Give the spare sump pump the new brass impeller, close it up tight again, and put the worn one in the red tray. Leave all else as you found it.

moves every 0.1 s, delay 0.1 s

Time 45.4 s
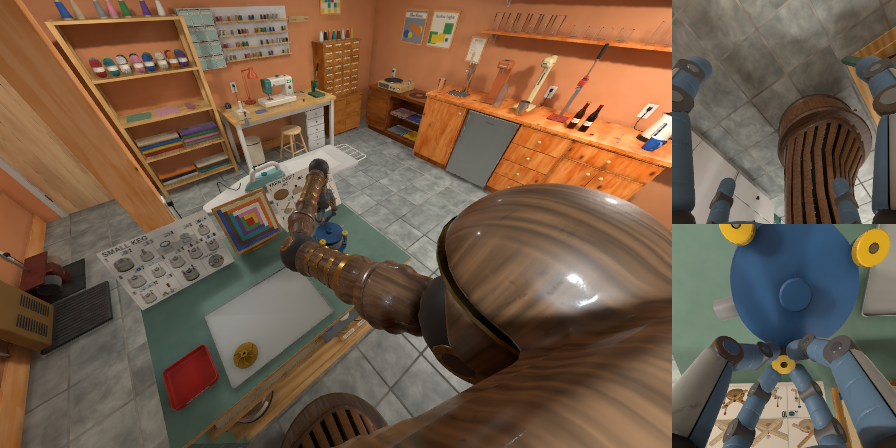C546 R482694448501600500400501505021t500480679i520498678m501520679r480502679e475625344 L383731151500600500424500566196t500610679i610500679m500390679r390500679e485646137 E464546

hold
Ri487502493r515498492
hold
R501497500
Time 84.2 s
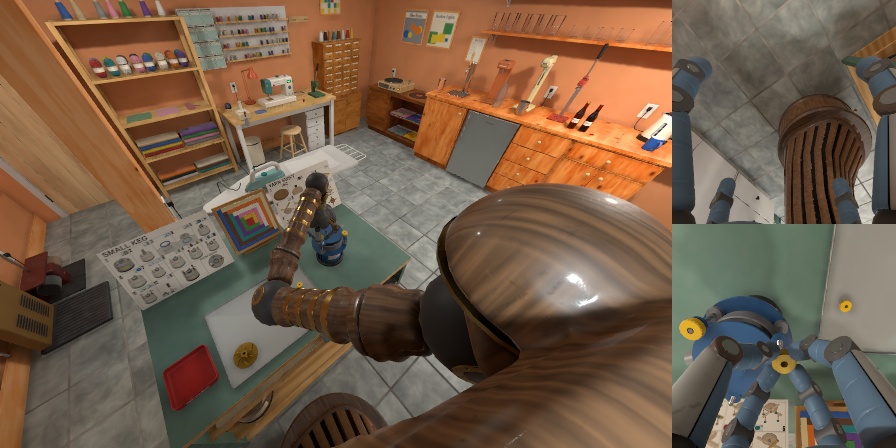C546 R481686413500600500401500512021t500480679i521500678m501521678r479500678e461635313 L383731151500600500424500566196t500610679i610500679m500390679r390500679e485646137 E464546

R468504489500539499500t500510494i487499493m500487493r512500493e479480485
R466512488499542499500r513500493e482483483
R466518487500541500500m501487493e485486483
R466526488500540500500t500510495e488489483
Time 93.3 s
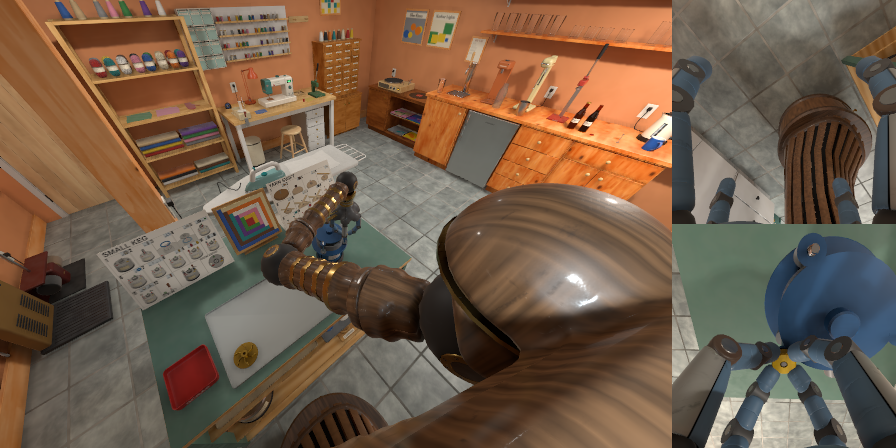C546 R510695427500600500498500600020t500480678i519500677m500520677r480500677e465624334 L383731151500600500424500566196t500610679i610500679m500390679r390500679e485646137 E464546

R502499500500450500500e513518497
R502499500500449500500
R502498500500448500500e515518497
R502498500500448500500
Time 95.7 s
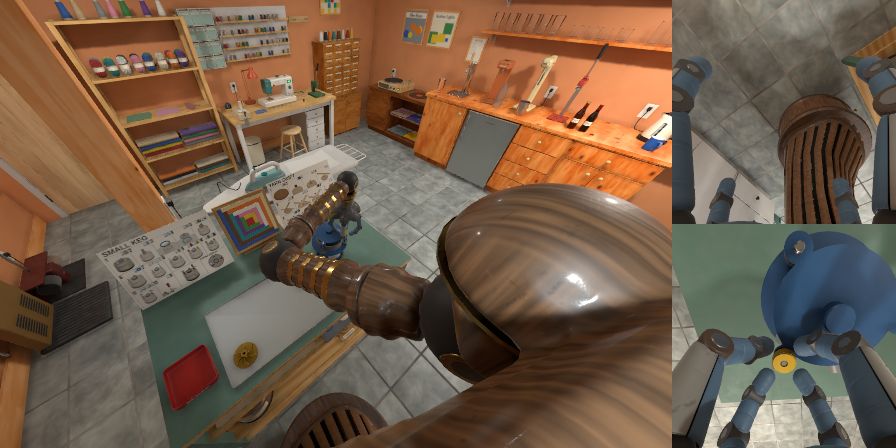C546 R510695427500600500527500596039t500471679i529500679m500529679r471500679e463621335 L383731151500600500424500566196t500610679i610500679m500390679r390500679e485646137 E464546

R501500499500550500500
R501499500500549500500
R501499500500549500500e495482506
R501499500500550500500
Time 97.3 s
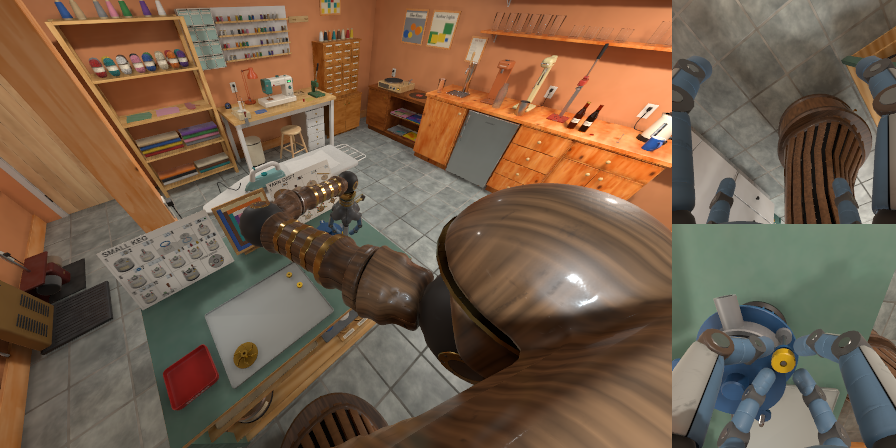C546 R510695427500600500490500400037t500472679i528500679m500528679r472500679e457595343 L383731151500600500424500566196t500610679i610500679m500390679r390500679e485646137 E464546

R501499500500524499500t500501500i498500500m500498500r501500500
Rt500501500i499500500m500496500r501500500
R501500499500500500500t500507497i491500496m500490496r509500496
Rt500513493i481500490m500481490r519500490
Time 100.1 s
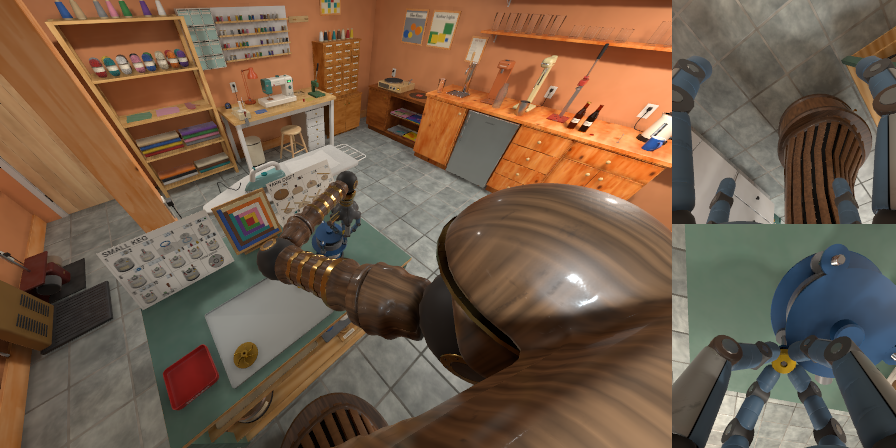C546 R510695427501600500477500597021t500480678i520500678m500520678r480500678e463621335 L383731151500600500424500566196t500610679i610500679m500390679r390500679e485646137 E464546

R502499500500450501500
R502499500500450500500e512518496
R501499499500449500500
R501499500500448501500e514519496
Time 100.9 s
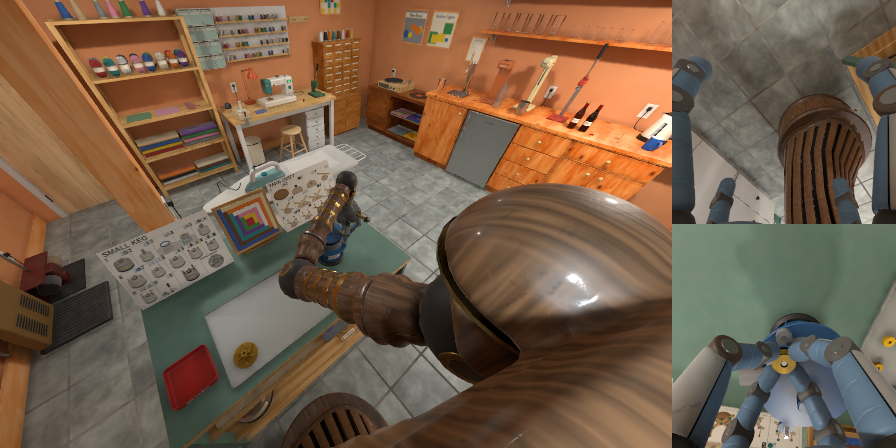C546 R510695427501600500402501478021t500480678i520500678m500521678r480500678e475638331 L383731151500600500424500566196t500610679i610500679m500390679r390500679e485646137 E464546

R501499500500497501500t500499500m500501500r499500500e500499501
R501499500501534501500t500498500i502500500m500502500r498500500e485485503
R500499499501550500500t500497500i502500500r498499500
R501499499500553500500t500494500i506500500m499505500r494500500e483480504
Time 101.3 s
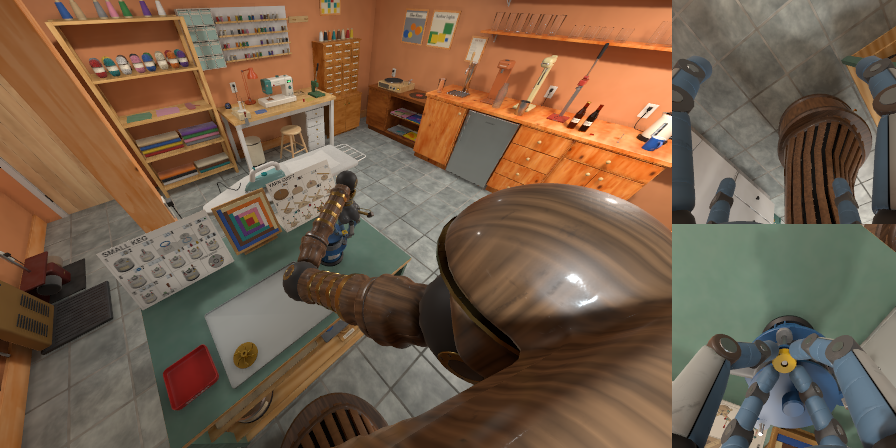C546 R510695427500600500405500468026t500478679i522500679m500523679r477501679e475639330 L383731151500600500424500566196t500610679i610500679m500390679r390500679e485646137 E464546

R501499500500553500500i506500499m500506499r495500500
R501500499500552500500t500496500i505500500m500504500e485478506
R501500499499551500500
R501499500500550500500
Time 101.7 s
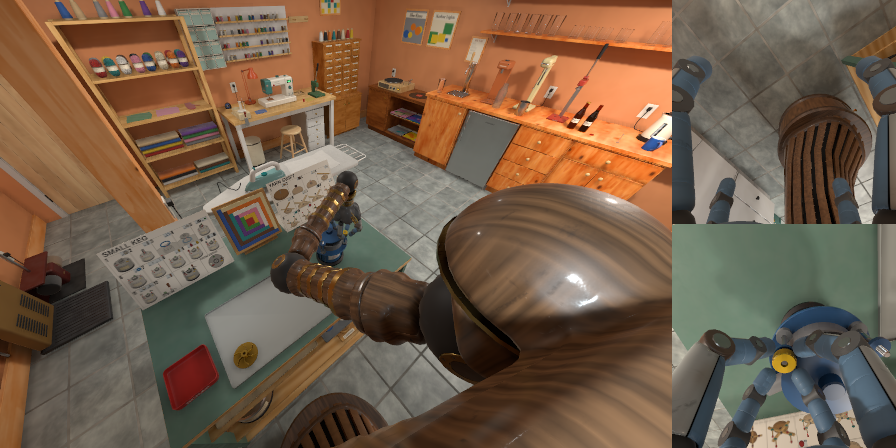C546 R510695427500600500412500547037t500472679i528500678m500528678r472500679e468630332 L383731151500600500424500566196t500610679i610500679m500390679r390500679e485646137 E464546

R501499500500550499500e489481505
R501499499500550500500
R501499499500549500500e490480506
R501500499500549500500
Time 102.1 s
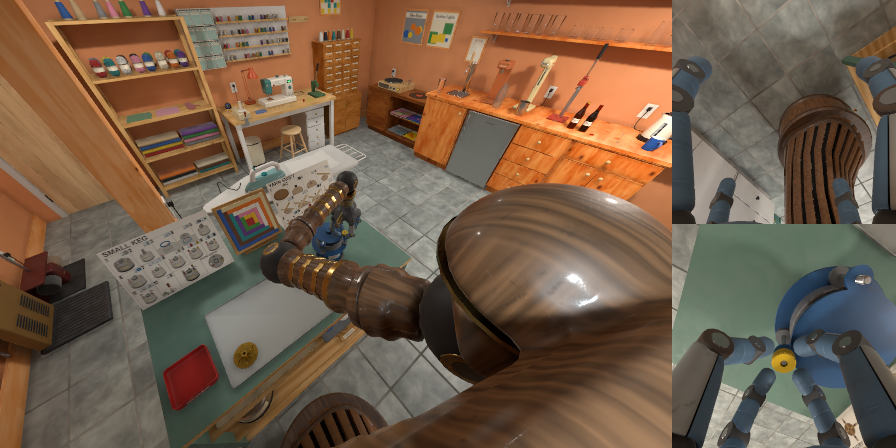C546 R510695427500600500469500595038t500471679i529500678m499529679r472500679e464622335 L383731151500600500424500566196t500610679i610500679m500390679r390500679e485646137 E464546

R500499500500550500500
R501499500500550500500e494482506
R502499499500549500500
R501499499500549500500e495482506
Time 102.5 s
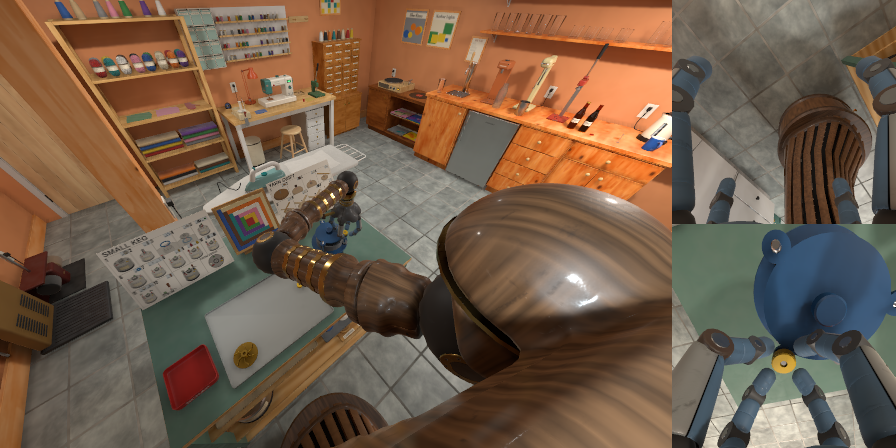C546 R510695427500600500543500590038t500471679i529500678m499529679r472500679e460614337 L383731151500600500424500566196t500610679i610500679m500390679r390500679e485646137 E464546

R501499499500550500500
R501499500500549500500
R502500499500548500500e497485506
R501499500500547500500
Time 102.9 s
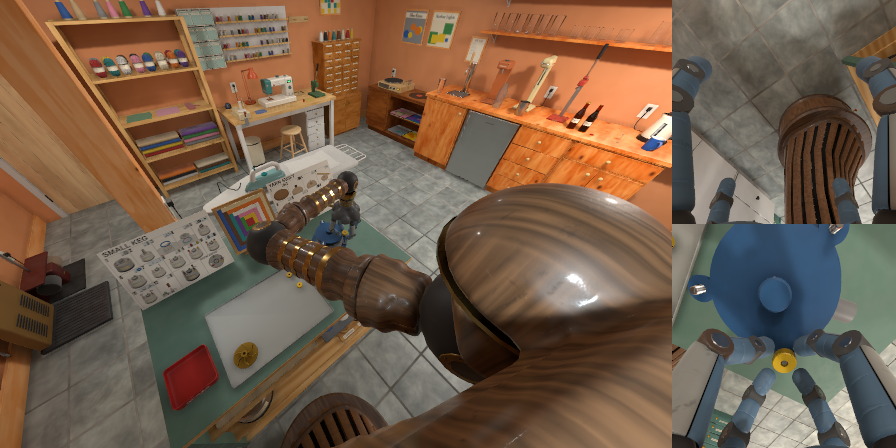C546 R510695427500600500593500536038t500471679i529500678m499529679r472500679e458607339 L383731151500600500424500566196t500610679i610500679m500390679r390500679e485646137 E464546

R500499500500547500500
R500499499500547500500e498488504
R501500499500547500500
R501499500500548500500e499487505
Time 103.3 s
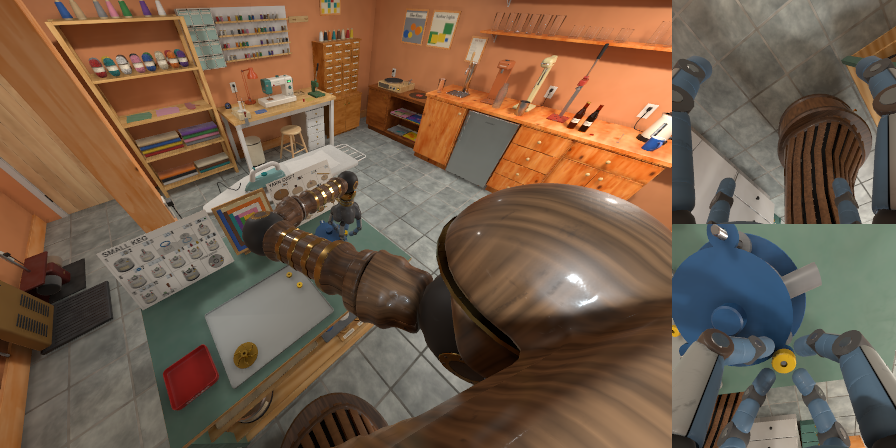C546 R510695427500600500594500465038t500471679i529500678m499529679r472500679e457601341 L383731151500600500424500566196t500610679i610500679m500390679r390500679e485646137 E464546

R501500499500548500500
R501499500500547500500e499488504
R502499499500547500500
R501499499500547500500
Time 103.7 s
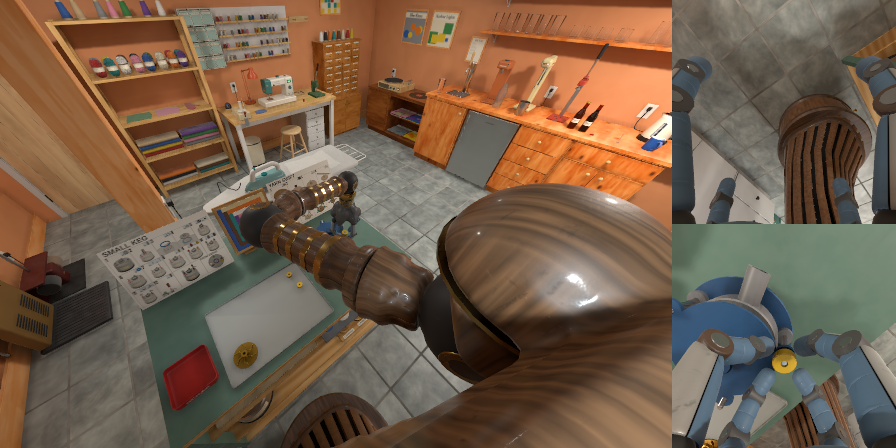C546 R510695427500600500547500412038t500471679i529500678m499529679r472500679e457595343 L383731151500600500424500566196t500610679i610500679m500390679r390500679e485646137 E464546

R501500499500548500500t500504500i497500500m501495500r504500500e500481507
R501500500500548500500t500509500i491500500m501490500r510500500e503464515
R501498500500544500500t500511500i489500500m500489500r511500500e504465514
R501498500500527499500t500503499i495500498m500495498r505500498
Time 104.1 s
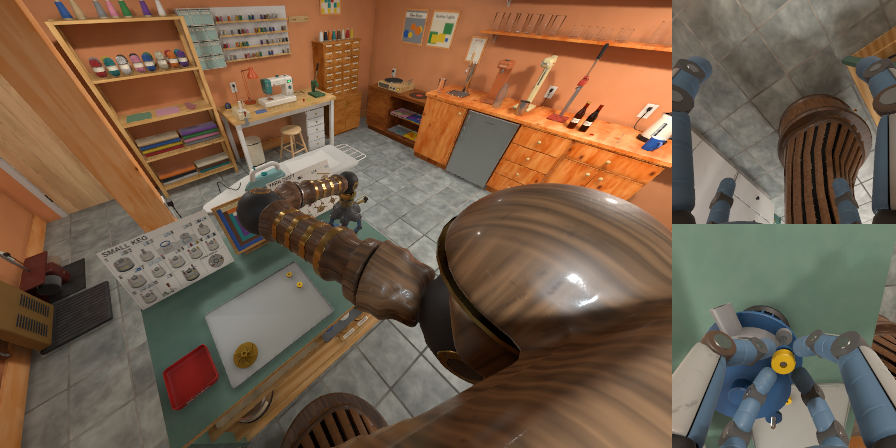C546 R510695427500600501475501403030t500475679i526500679m500525679r475500679e457585347 L383731151500600500424500566196t500610679i610500679m500390679r390500679e485646137 E464546

Rt500505496i492500495m500490494r509500494e500495501
R501500499t500508494i487500492m500484490r514499491
Rt500507496i490500495m499488493r511499494
R501498499500496500500t500505498i493500497m499491496r508500496
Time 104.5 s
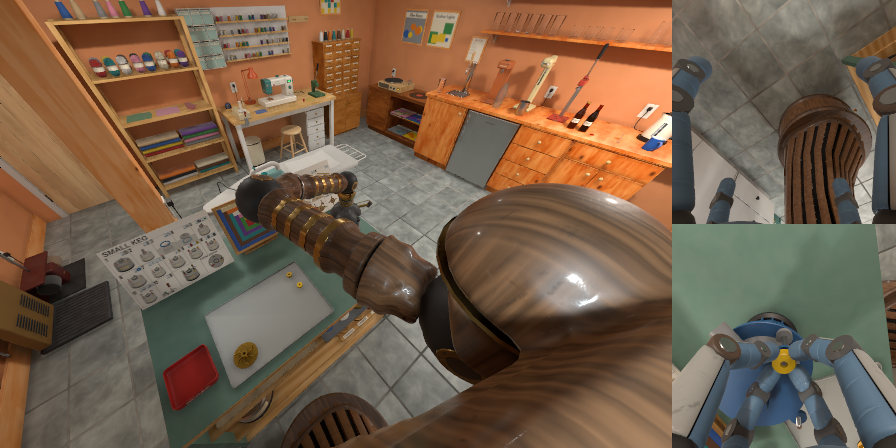C546 R510695427501600500453501412022t500479677i521500677m501520678r480500678e457581348 L383731151500600500425500566196t500610679i610500679m500390679r390500679e485646137 E464546

R501498499500480500500
R501498500500462500500e499513496
R501498500500454500500t500506497i492499496m500490495r510501495
R501498500500452501500t500507496i491499495m500488493r511501494
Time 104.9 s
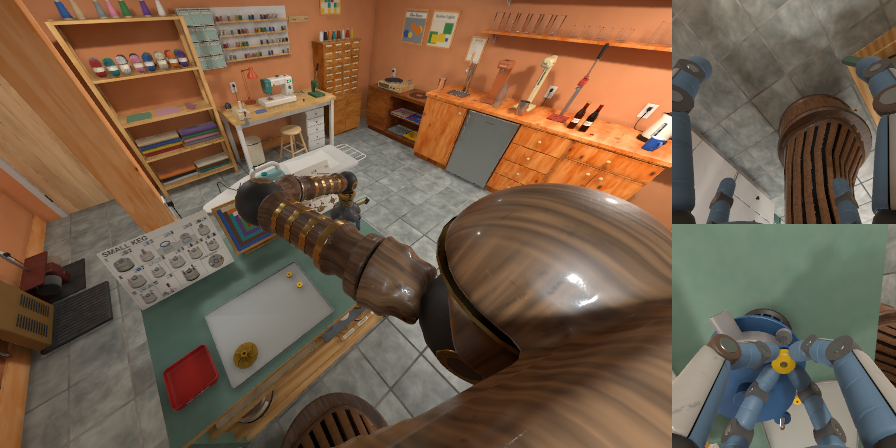C546 R510695427501600500482500402022t500479678i521500678m500520679r479500678e457584347 L383731151500600500424500566196t500610679i610500679m500390679r390500679e485646137 E464546

R501498499500452501500t500508495i489499494m500486492r513501493e501506500
R501498499500453500500t500508496
R501498499500453500500m501487493e500507498
R501498499500452500500
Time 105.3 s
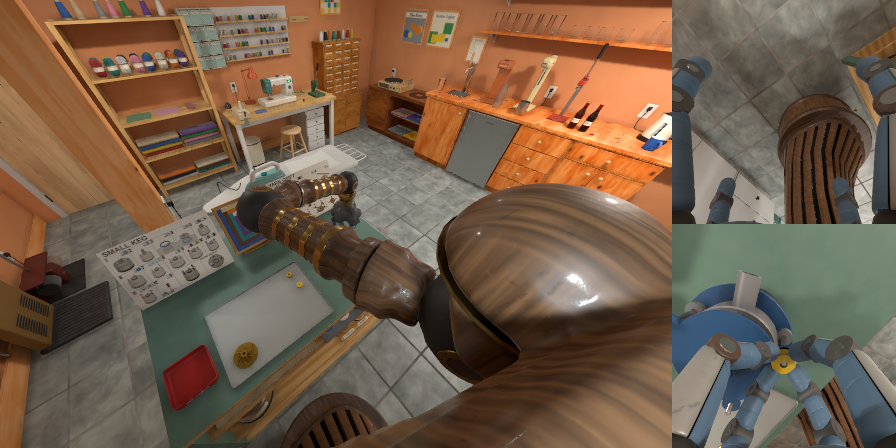C546 R510695427500600500552500414021t500480677i520500677m500520678r479500678e457587346 L383731151500600500425500566196t500610679i610500679m500390679r390500679e485646136 E464546

R501498499500452500500e500506498
R501498499500453500500
R501498499500453501500e501507499
R501498499500452500500
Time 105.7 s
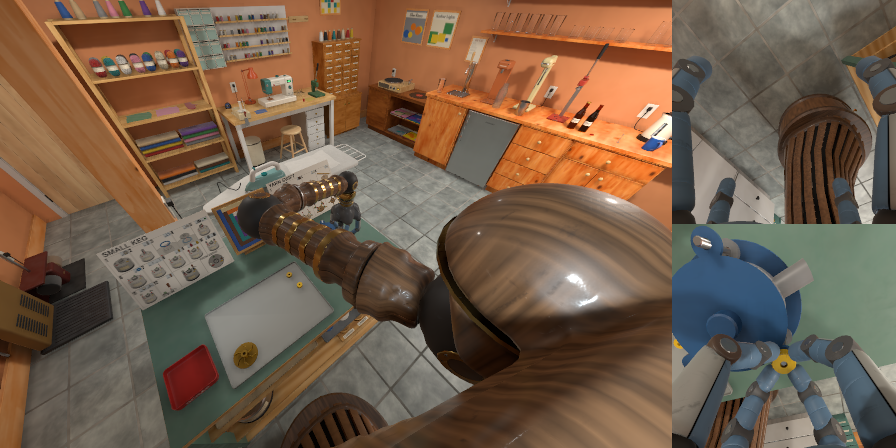C546 R510695427500600500595500470021t500480678i520500677m500520678r480500678e456591344 L383731151500600500424500566196t500610679i610500679m500390679r390500679e485646137 E464546

R501498499500452500500e501509498
R501498499500453500500
R501498499500453500500e501508498
R501498499500452500500
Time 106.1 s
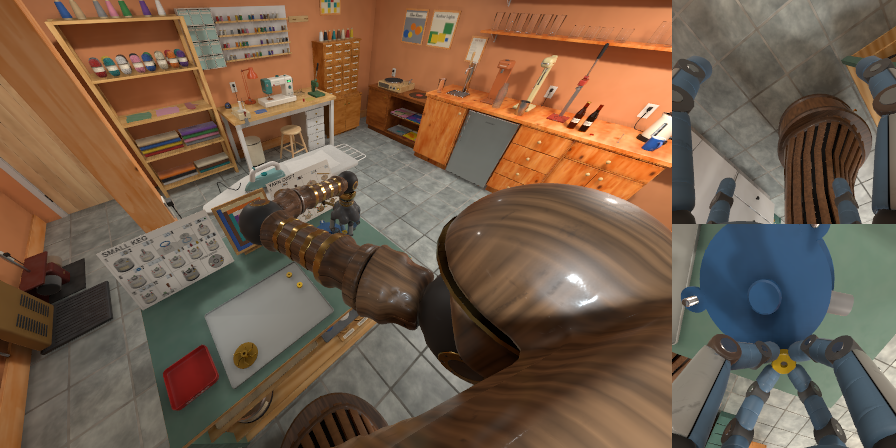C546 R510695427500600500591500541021t500480678i520500677m500520678r480500678e456595343 L383731151500600500424500566196t500610679i610500679m500390679r390500679e485646136 E464546

R501498499500452500500
R501498499500453500500e502512497
R501498499500453500500
R501498499500452500500i490498495m500487493e502511497
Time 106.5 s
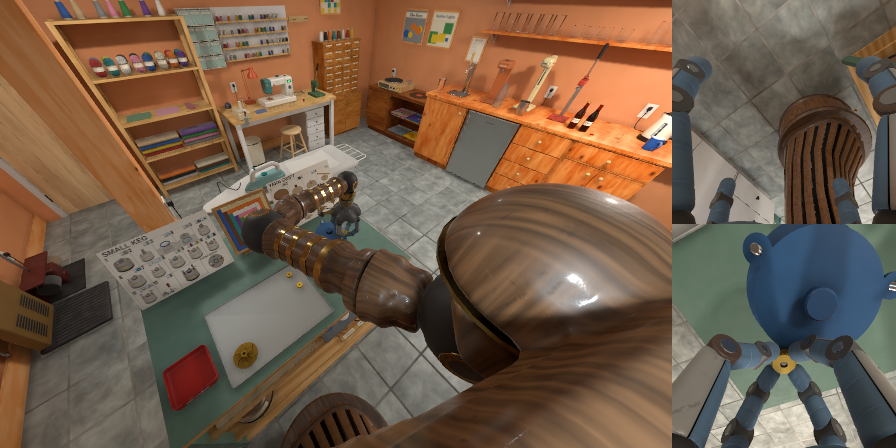C546 R510695427500600500540500592021t500480678i520500677m500520678r480500678e457600341 L383731151500600500424500566196t500610679i610500679m500390679r390500679e485646136 E464546

R501498499500452500500
R501498499500453500500
R501498499500453500500e504513497
R501498499500451500500
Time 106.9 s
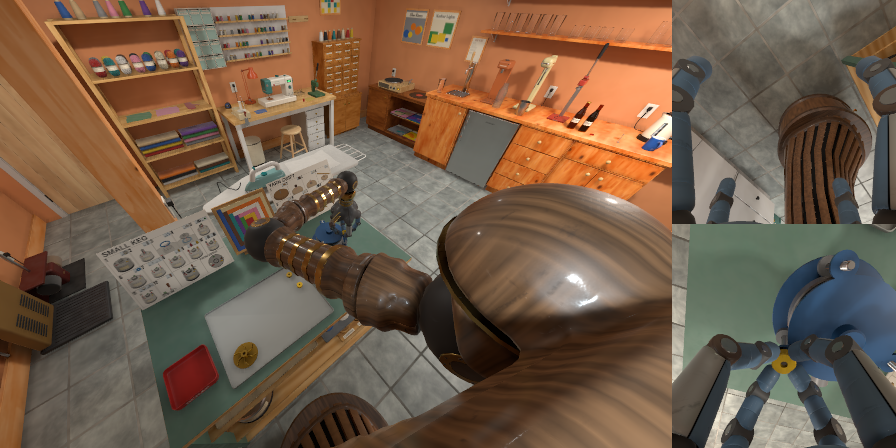C546 R510695427500600500469500595021t500480678i520500677m500520678r480500678e458606339 L383731151500600500424500566196t500610679i610500679m500390679r390500679e485646136 E464546

R501498499500450500500e505514497
R502498499500451500500
R502498499500451500500e506515497
R501498499500450500500
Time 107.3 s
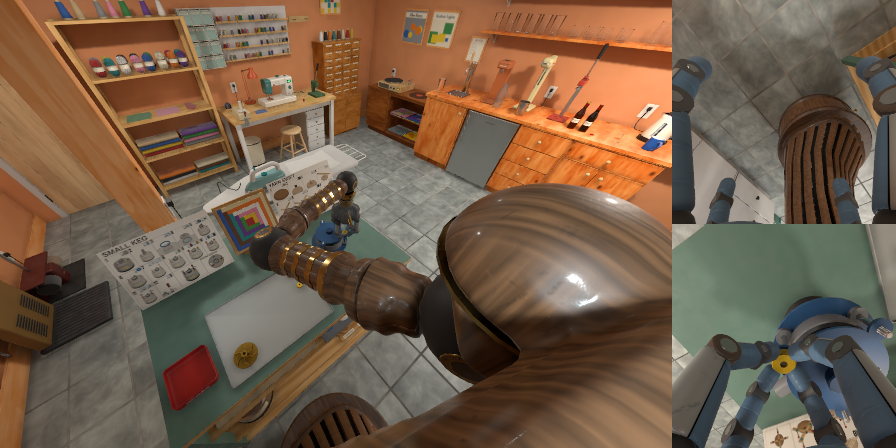C546 R510695427500600500413500549021t500480678i520500677m500520678r480500678e460613337 L383731151500600500424500566196t500610679i610500679m500390679r390500679e485646137 E464546

R501498499500450500500e507517496
R501498499500450501500t500505498i494499498m500493497r507501497
R501498499500451501500t500501500i499500500m500499500r501500500e509517496
R502498500500463500500t500499500i501500500m500501500r499500500
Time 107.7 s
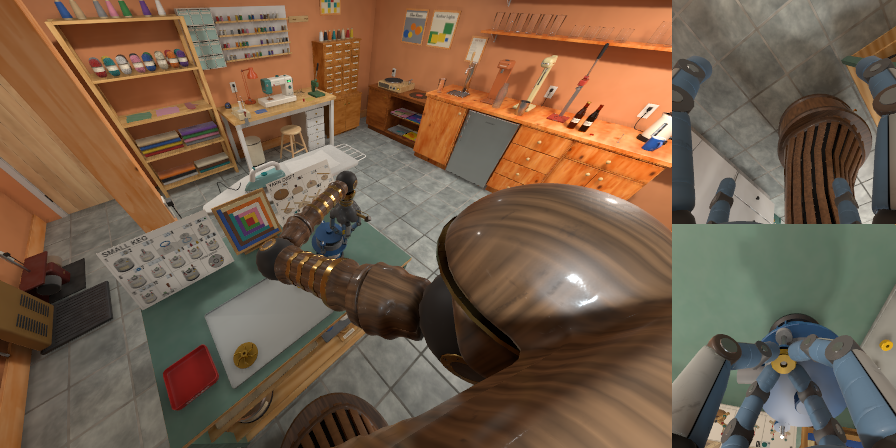C546 R510695427500600500403500474021t500479678i520500678m500520678r479500678e463621334 L383731151500600500425500566196t500610679i610500679m500390679r390500679e485646137 E464546

R501499500500501500500t500498499i502500499m500501499r499500499e499498501
R501499499500535500500t500498499i502499499m500501499r498500499e492484505
R501499499500548500500t500497500i503500500m500502500r498500500
R501499500500550500500t500495501i505500501m500506500r495500500e492482505
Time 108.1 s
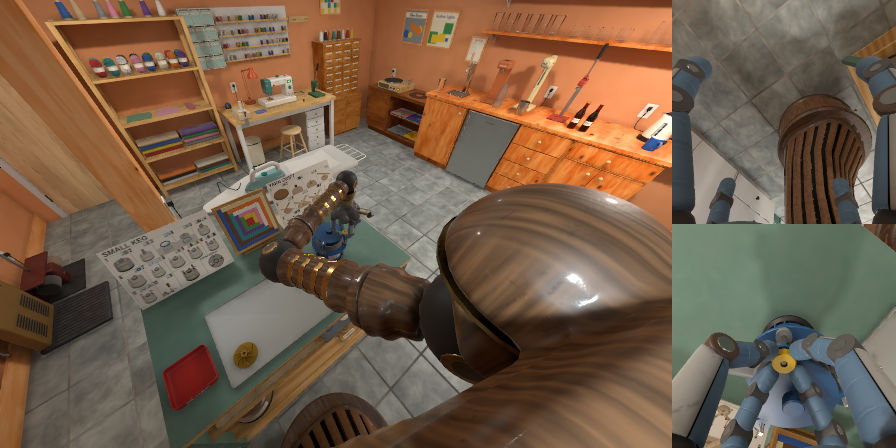C546 R510694427501600500405500469026t500477678i523500677m500523679r477500678e463621335 L383731151500600500424500566196t500610679i610500679m500390679r390500679e485646137 E464546

R501500500500550500500t500495501i505500501r495500500
R501499499500550500500e494482505
R501499499500550500500
R501499500500550500500r499500501e495482506
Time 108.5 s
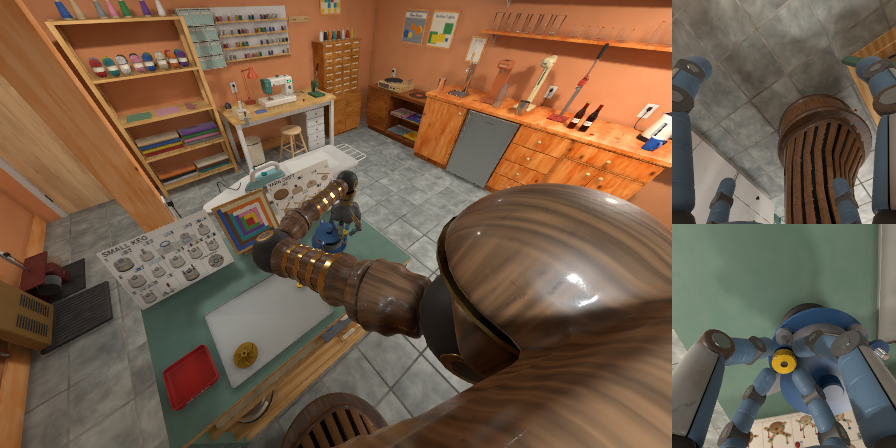C546 R510695427500600500410500544037t500472679i528500678m500528678r472500678e460613337 L383731151500600500424500566196t500610679i610500679m500390679r390500679e485646137 E464546

R501500500500549500500
R501499500500548500500e496483506
R501500499500547500500
R501499499500547500500
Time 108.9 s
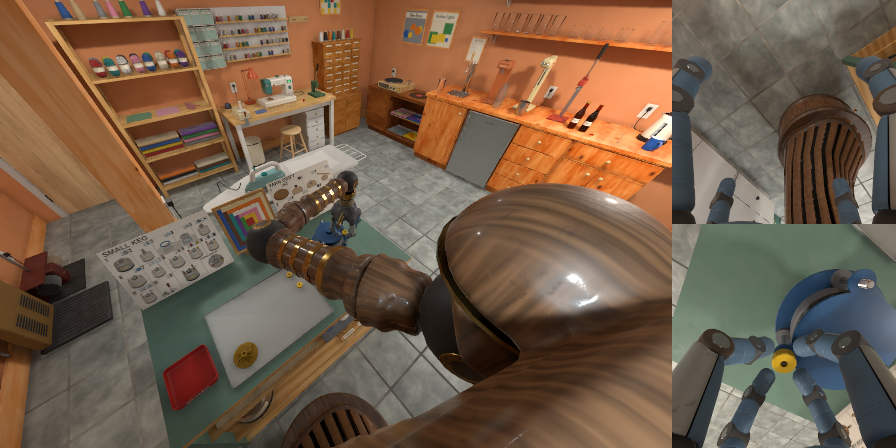C546 R510695427500600500464500593038t500471679i528500678m500529679r471500679e458606340 L383731151500600500424500566196t500610679i610500679m500390679r390500679e485646137 E464546

R501499499500548500500e498486505
R501499500500548500500
R501499500500547500500e499487505
R501499499500547500500
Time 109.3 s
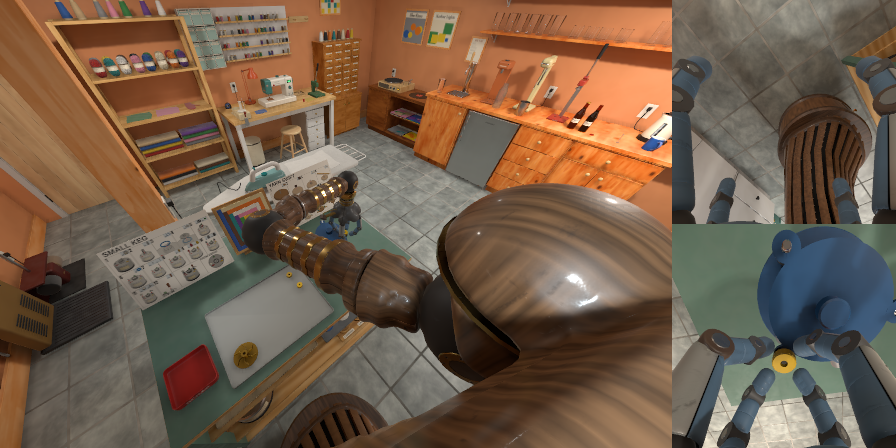C546 R510695427500600500536500593038t500471679i528500678m500529679r471500679e457600341 L383731151500600500424500566196t500610679i610500679m500390679r390500679e485646137 E464546

R501499499500547500500e499489504
R501500499500547500500
R502500499500548500500e500489505
R501499500500548500500
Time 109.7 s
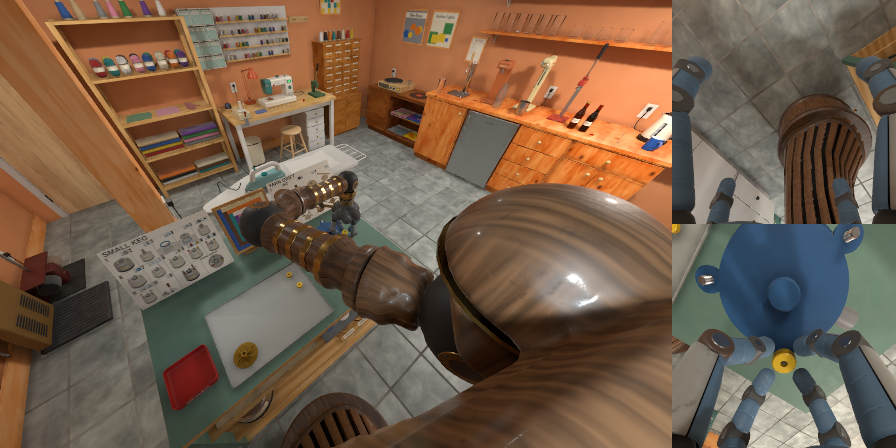C546 R510695427500600500589500546038t500471679i528500678m500529679r471500679e457595343 L383731151500600500425500566196t500610679i610500679m500390679r390500679e485646137 E464546

R501499500500547500500e501490505
R501500499500547500500e500484505
R501499500500547500500e501482507
R501499499500547500500
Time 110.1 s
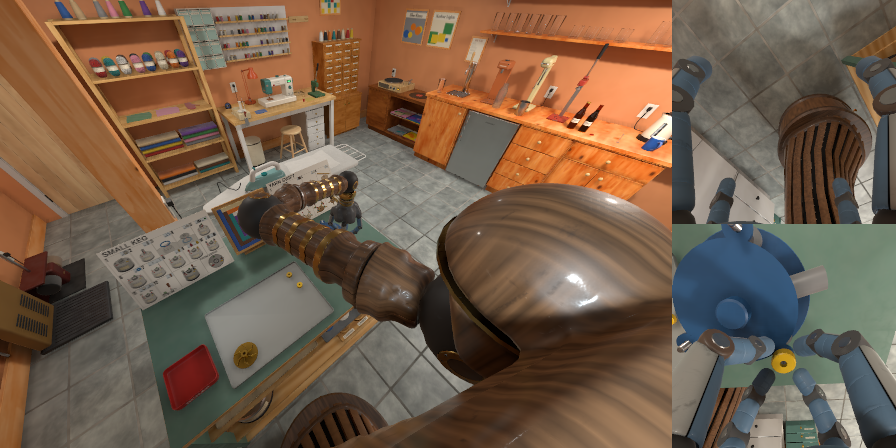C546 R510695427500600500597500475038t500471679i528500678m500529679r471500679e457589345 L383731151500600500424500566196t500610679i610500679m500390679r390500679e485646137 E464546

R501499499500548500500e501493503
R501499499500548500500
R501499500500547500500e501493503
R501500500500547500500
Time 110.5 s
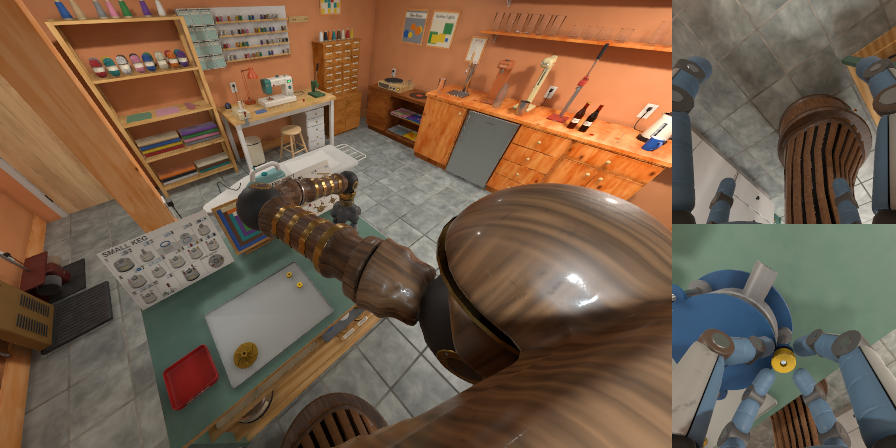C546 R510695427500600500556500417038t500471679i528500678m500529679r471500679e457585347 L383731151500600500424500566196t500610679i610500679m500390679r390500679e485646137 E464546

R501499500500547500500t500501500r501500500e500494501
R501499499500547500500t500506500i494500500m500494500r507500500
R501499499500548500500t500511500i489500500m500489500r512500500e501495502
R501500499500539500500t500502499i496500499m500496499r505500498
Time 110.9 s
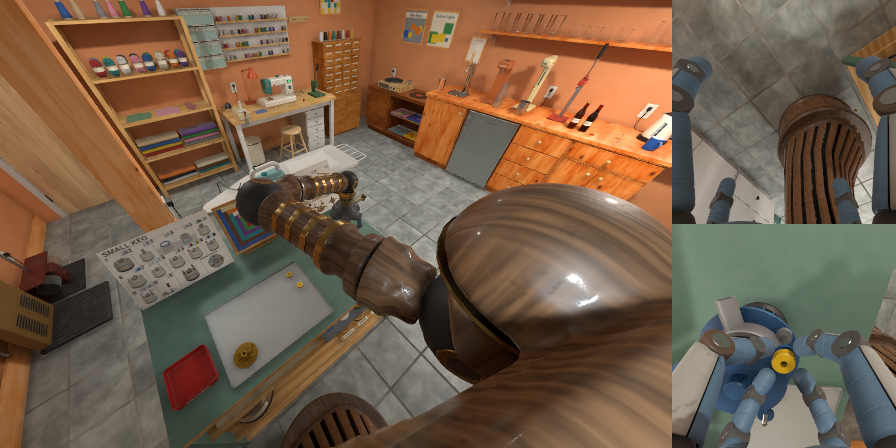C546 R510694427500600500487500401035t500473679i528500679m500528679r472500679e457582348 L383731151500600500424500566196t500610679i610500679m500390679r390500679e485646137 E464546

R500499500500519500500t500501500i499500500m500499500r502500499
Rt500503499i497500499m500497499r504499498
R501499499500500500500t500508497i491501496m500491496r511499496
Rt500511495i485500493m500485493r516500493
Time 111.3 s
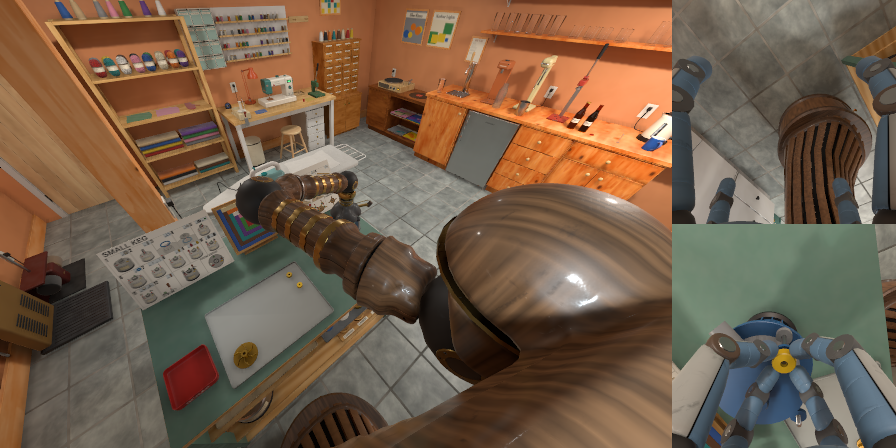C546 R510695427500600500453500412026t500478679i523500679m500523679r478500679e457582348 L383731151500600500424500566196t500610679i610500679m500390679r390500679e485646137 E464546

R501500499500491500500t500511494i485500492m500485492r517500491
R501499499500472500500r516500492
R501499499500457500500t500510495i486500493
R501499499500452500500
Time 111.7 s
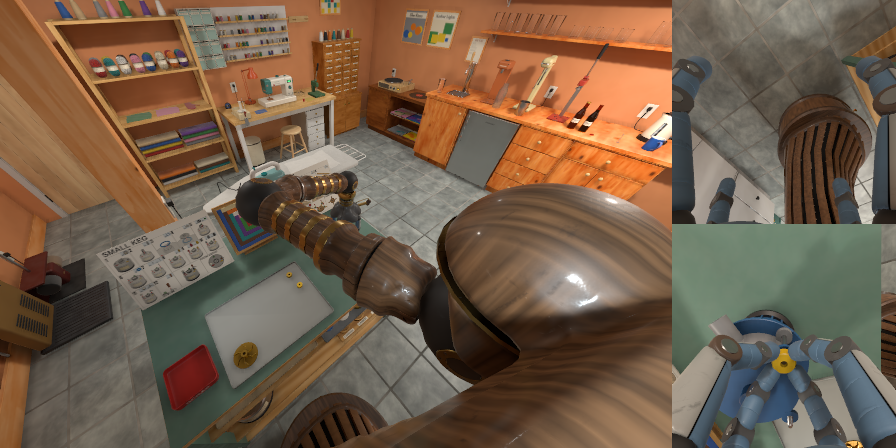C546 R510695427500600500471500404021t500480678i520500678m500520678r480500679e457583348 L383731151500600500424500566196t500610679i610500679m500390679r390500679e485646137 E464546

R501499499500452500500i486499493
R501499499500453500500e500507498
R501499499500453500500
R502499499500452500500e500507498
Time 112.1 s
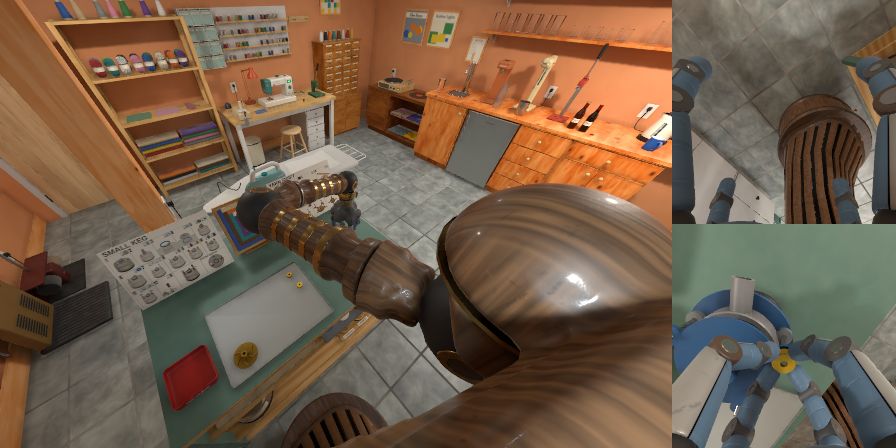C546 R510695427500600500542500409021t500480678i520500678m500520678r480500679e457587346 L383731151500600500424500566196t500610679i610500679m500390679r390500679e485646137 E464546

R501499499500452500500
R501499500500453501500
R501499499500453501500e501507499
R501499499500452500500
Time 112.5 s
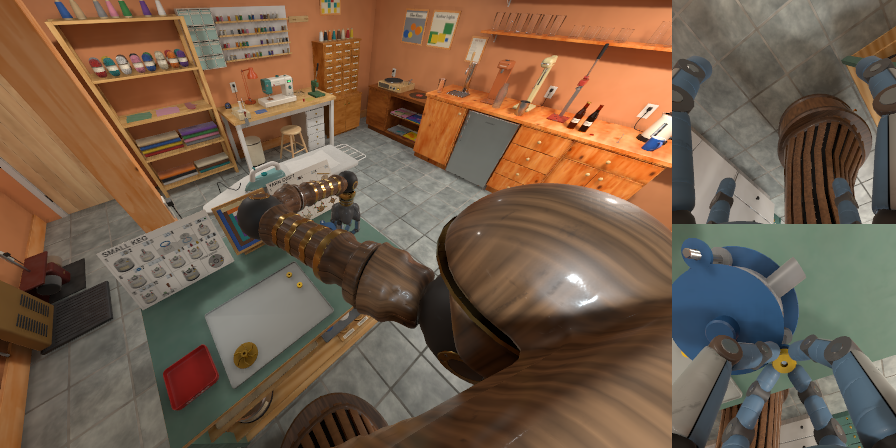C546 R510695427500600500592500460021t500480678i520500678m500520678r480500679e457591344 L383731151500600500424500566196t500610679i610500679m500390679r390500679e485646137 E464546

R501499500500452500500i486498493m501487494r516502492e501509498
R501499500500453500500
R502499499500453500500e501510497
R501499499500452500500
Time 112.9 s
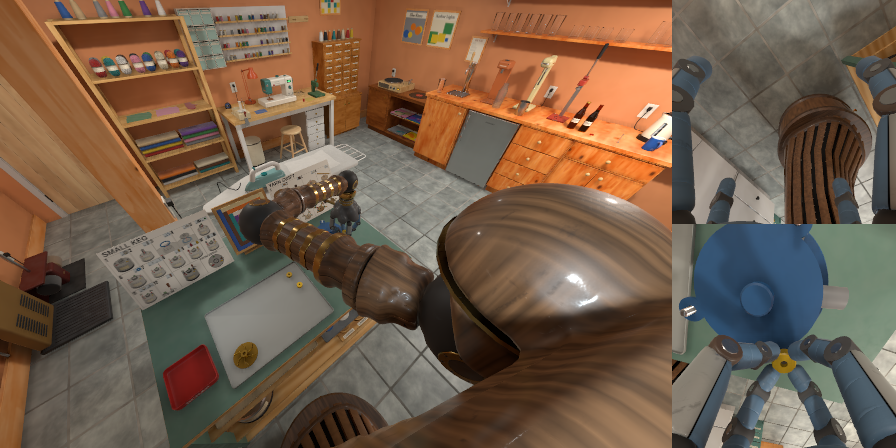C546 R510694427500600500595500531021t500480678i520500678m500521678r480500679e456595343 L383731151500600500424500566196t500610679i610500679m500390679r390500679e485646137 E464546

R501500500500452501500
R501499500500453501500e502511497
R501499500500453500500
R501500499500452500500e502512496
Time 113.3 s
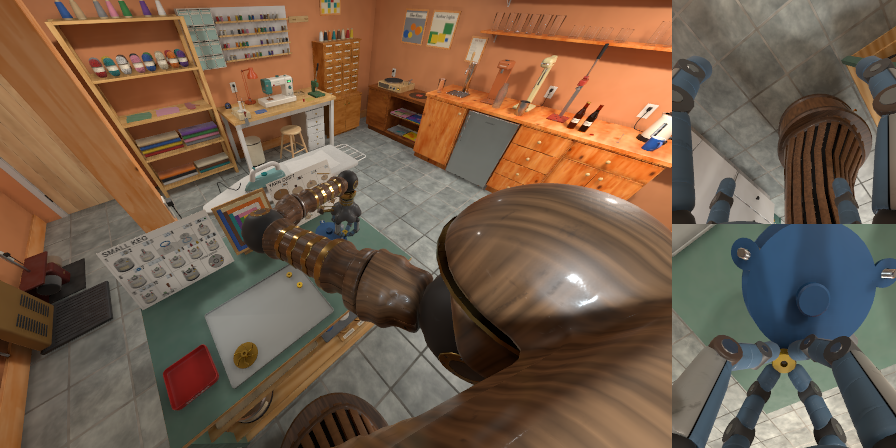C546 R510694427500600500550500587021t500480678i520500678m500521679r480500679e457600341 L383731151500600500424500566196t500610679i610500679m500390679r390500679e485646137 E464546

R501500499500452500500
R501500500500453500500e503513496
R501499500500453500500
R501499499500452501500e504513497
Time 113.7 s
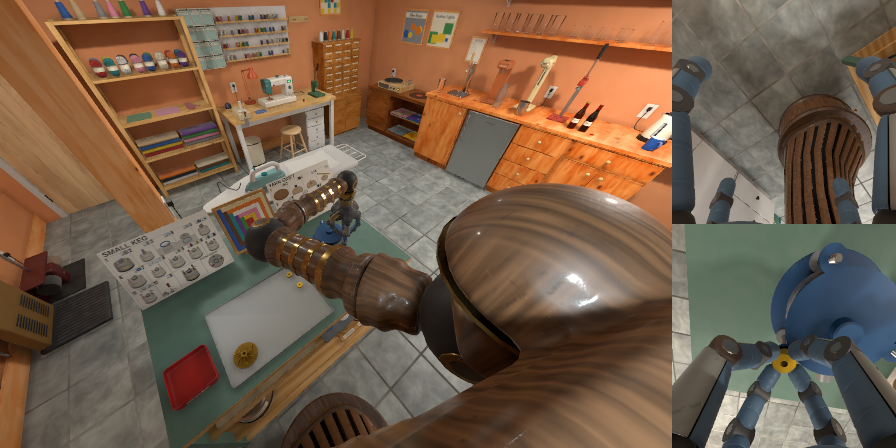C546 R510694427501600500480500598021t500480678i520499678m500520678r480500679e458606339 L383731151500600500424500566196t500610679i610500679m500390679r390500679e485646137 E464546

R501500499500451500500
R501500499500451500500e505516496
R501499499500450500500
R501499499500450500500e507516496
